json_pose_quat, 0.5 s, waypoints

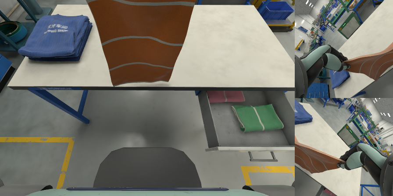R 476 -96 1243, 0 0 -100, 100 0 0, 0, tips 13 29 106, 19 41 105, 4 42 106. L 478 123 1243, 0 0 -100, -100 0 0, 0, tips 13 -31 105, 20 -42 105, 3 -38 104. Base. Head 0 53. Camera 159 0 1298, 45 0 -89, 0 -100 0
{"right": {"position": [0.476, -0.096, 1.243], "rotation": [0.001, 0.708, 0.706, 0.000], "gripper": 0.000, "thumb": [0.013, 0.029, 0.106], "index": [0.019, 0.041, 0.105], "middle": [0.004, 0.042, 0.106]}, "left": {"position": [0.478, 0.123, 1.243], "rotation": [0.000, -0.707, 0.707, -0.002], "gripper": 0.000, "thumb": [0.013, -0.031, 0.105], "index": [0.020, -0.042, 0.105], "middle": [0.003, -0.038, 0.104]}, "base": [0.000, 0.000, 0.000], "head": [0.002, 0.918]}

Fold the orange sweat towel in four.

{"right": {"position": [0.446, -0.096, 1.207], "rotation": [-0.006, 0.708, 0.706, -0.008], "thumb": [0.015, 0.052, 0.097], "index": [0.016, 0.028, 0.099], "middle": [0.004, 0.035, 0.102]}, "left": {"position": [0.454, 0.123, 1.208], "rotation": [-0.007, -0.707, 0.707, 0.005], "thumb": [0.015, -0.053, 0.097], "index": [0.016, -0.027, 0.099], "middle": [0.004, -0.034, 0.101]}}
